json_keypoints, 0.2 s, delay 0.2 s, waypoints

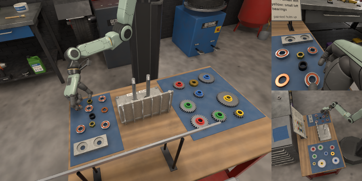R 632 -176 51, 8 40 -91, 98 -21 -1, 33, tips 21 20 134, 21 92 135, 8 52 90, -14 48 80. Base. Camera 1082 242 666, -68 -20 -70, -23 97 -6
{"arm": {"points": [622.6, -224.3, 160.4, 605.7, -170.2, 51.4, 657.9, -181.4, 50.8], "thumb": [20.8, 19.8, 133.6], "index": [20.8, 92.3, 135.3], "middle": [7.9, 52.4, 89.9], "ring": [-13.6, 48.5, 79.9]}, "base": [0.0, 0.0, 0.000]}

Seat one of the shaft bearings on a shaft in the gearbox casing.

{"arm": {"points": [624.3, -215.5, 124.5, 607.5, -161.4, 15.3, 660.2, -172.8, 14.8], "thumb": [20.4, 19.2, 133.9], "index": [20.4, 92.7, 135.2], "middle": [7.9, 52.4, 90.0], "ring": [-13.6, 48.5, 80.0]}, "base": [0.3, 0.0, 0.000]}
